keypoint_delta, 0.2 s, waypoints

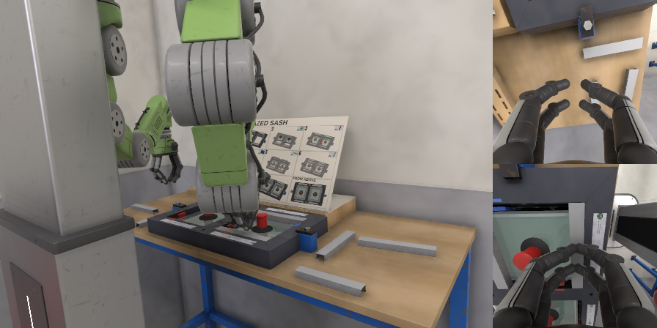R -27 282 823, 0 100 0, -63 0 -77, 0, tips 18 -3 146, 18 7 146, -18 5 146, -18 -6 146. L -299 230 1209, 0 100 0, -78 0 -62, 15, tips 18 16 147, 18 -15 147, -18 -16 147, -18 15 146. Base. Camera 351, -1 16 99, 100 7 0

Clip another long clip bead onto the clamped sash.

R530484496507500509494500493t500485500i500510499m500512499r500488499 L499500499501499500501499500i500501500m500500500r500499500 B500500500
